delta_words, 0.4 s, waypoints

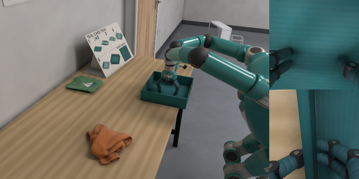R 265 727 1440, 3 100 7, -32 7 -94, 3, tips 0 -11 143, 12 9 144, -12 9 144. L 217 729 1295, 1 100 0, -95 1 31, 74, tips 0 46 145, 12 -45 146, -12 -45 146. Base. Camera 1548, 2 48 87, 100 -3 0

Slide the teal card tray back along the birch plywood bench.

R left 1 down 6 tipaway 5 tipright 2 close 3t500523487i500481490m500481490 L left 1 down 5 near 1 tipaway 0 close 1t500500500i500500500m500502500 B500500500
